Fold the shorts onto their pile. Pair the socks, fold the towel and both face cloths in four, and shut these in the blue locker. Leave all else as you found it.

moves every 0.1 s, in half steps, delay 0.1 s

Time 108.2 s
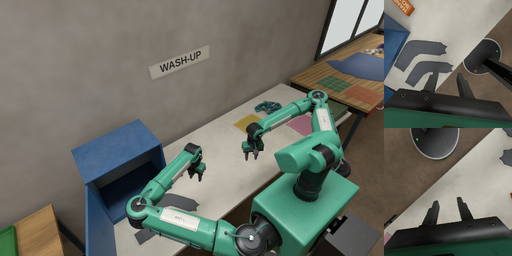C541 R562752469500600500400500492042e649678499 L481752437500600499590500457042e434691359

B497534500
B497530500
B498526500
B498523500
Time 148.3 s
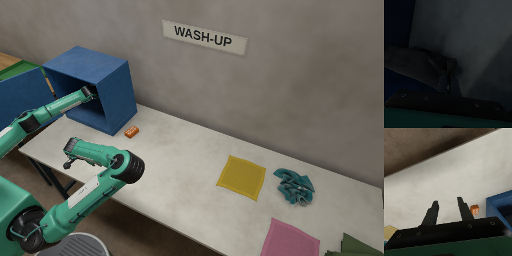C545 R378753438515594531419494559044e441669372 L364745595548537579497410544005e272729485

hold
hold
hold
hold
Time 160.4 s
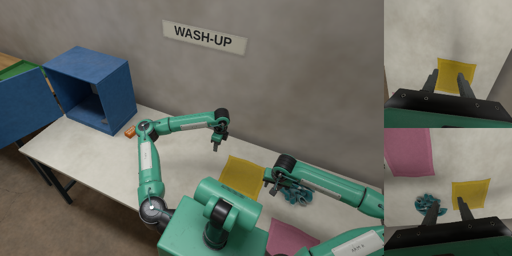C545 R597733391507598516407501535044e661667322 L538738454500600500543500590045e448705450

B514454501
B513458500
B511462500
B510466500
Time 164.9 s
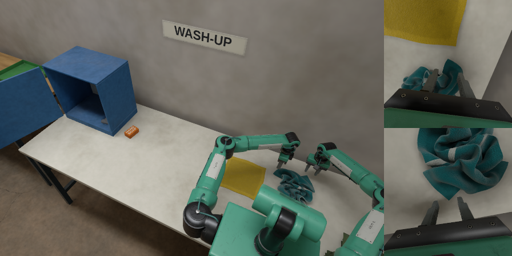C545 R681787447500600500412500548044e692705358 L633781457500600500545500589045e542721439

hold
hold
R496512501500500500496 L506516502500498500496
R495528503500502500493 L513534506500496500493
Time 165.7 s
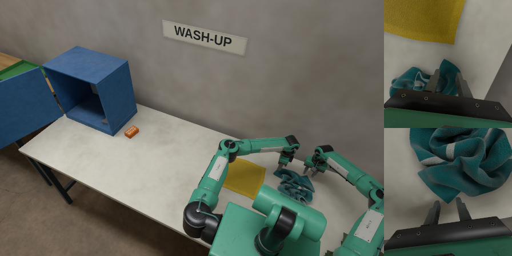C545 R681795448500600500413500549037e691709360 L636790459500600500542501591038e546726437

R496534499500502500500 L510546503502494499500
R498534499 L508548502502496501497
R498534499500502500500 L506548500500496500500
R498532499 L504544499500496500500
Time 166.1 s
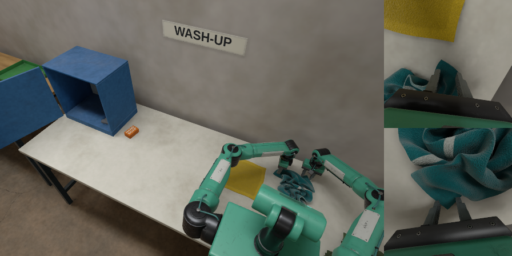C545 R681803448500600500413500550037e690713361 L639801460500600500539500592035e550731435

R498518499 L501528498501496498500
R496506499
R496504499500500500497
hold
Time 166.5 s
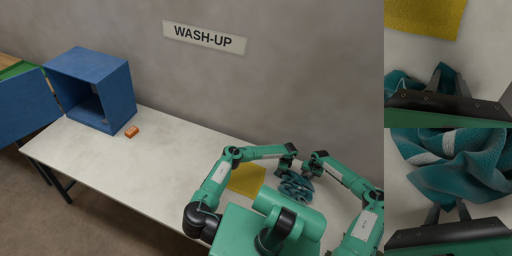C545 R681806448500600500414500551037e690716362 L639805460500600500537500593035e551734434

hold
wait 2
R499502498500500500496 L498502499500500500496
hold
hold
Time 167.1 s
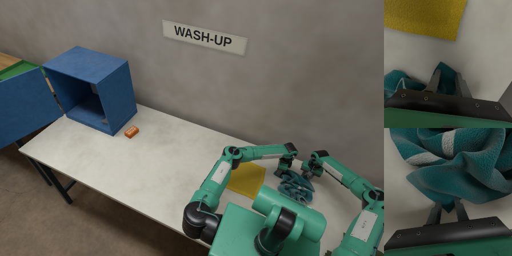C545 R681806448500600500414500551031e690716362 L639805460500600500537500593035e552734433

hold
hold
hold
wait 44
R499502498500500500495 L497502497500500500494
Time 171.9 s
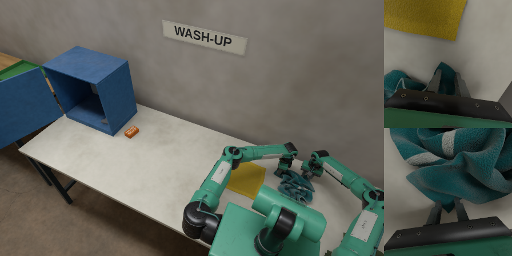C545 R681806448500600500414500551031e690716362 L639805460500600500537500593031e552734433

hold
hold
hold
R497502497500500500495 L498502499500500500495
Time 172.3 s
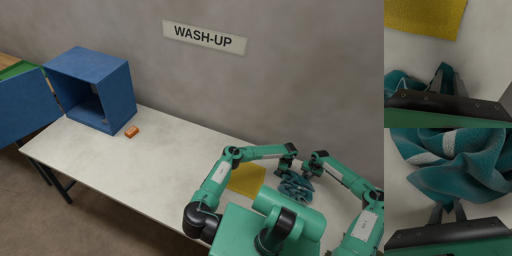C545 R681806448500600500414500551026e690716362 L639805460500600500537500593025e551734433

hold
hold
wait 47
R498502499500500500494 L497502497500500500495
hold
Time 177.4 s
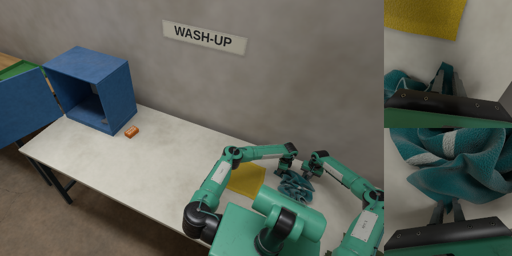C545 R681806448500600500414500551021e690716362 L639805460500600500537500593020e552734433

hold
hold
R497502497500500500495 L498502499500500500494
hold
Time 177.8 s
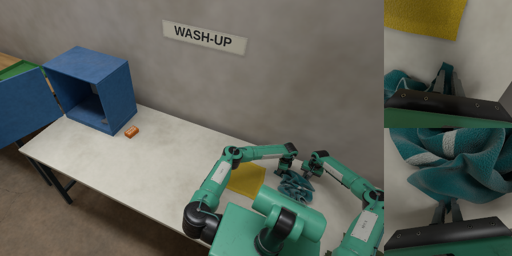C545 R681806448500600500414499551010e690716362 L639805460500600500537500593010e551734433

hold
hold
R499502498498500499497 L497502497500500500497
hold
hold
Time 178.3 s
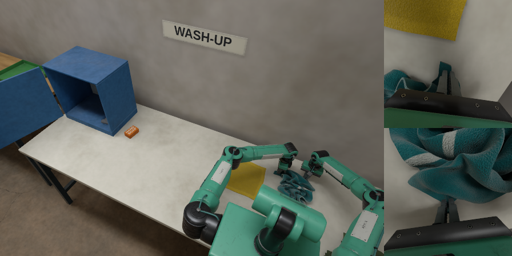C545 R681806448500600500414500551006e690716362 L640805460500600500536500593005e552734433

hold
L496502499500502500495
hold
hold
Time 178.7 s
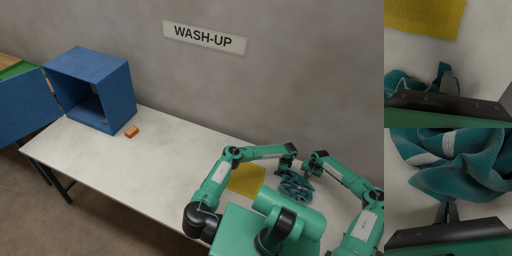C545 R681806448500600500414500551006e690716362 L639805460500600500537500593000e551734433

hold
hold
R499502498501500498500
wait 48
L496488499
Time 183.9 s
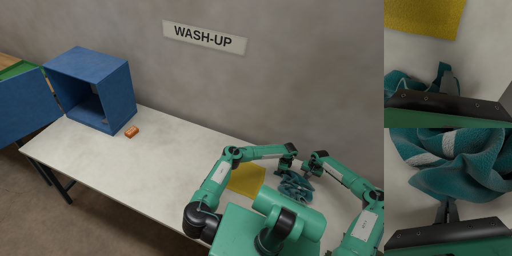C545 R681806448500600500414500551006e690716362 L639805460501600500537500593000e551734434

L496476499499500502515
L498474499
L499480498500500500526
L499486498
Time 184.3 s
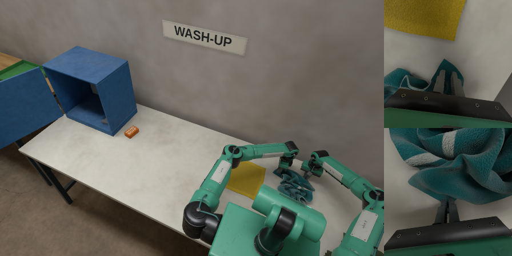C545 R681806448500600500414500551006e690716362 L639802460500600500537500593025e551733434

L498486499500500500514
L499486498
L499488498
hold
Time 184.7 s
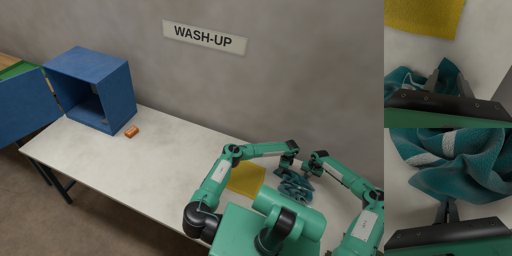C545 R681806448500600500414500551006e690716362 L640799460500600500537500593043e551731434

L496496499
hold
hold
L506512502500500500503
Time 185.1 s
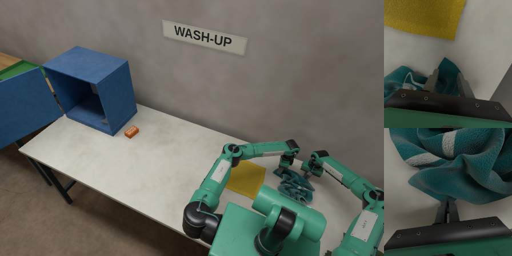C545 R681806448500600500414500551006e690716362 L639799460500600500537500593043e551731434

L514524504
L512534501
L506532502
L502520501
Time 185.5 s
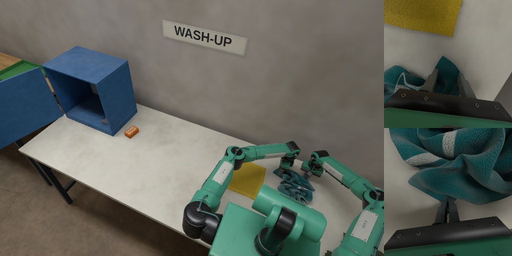C545 R681806448500600500414500551006e690716362 L642804461499600500537500593046e554733432

hold
hold
hold
L497502497501500498496
hold
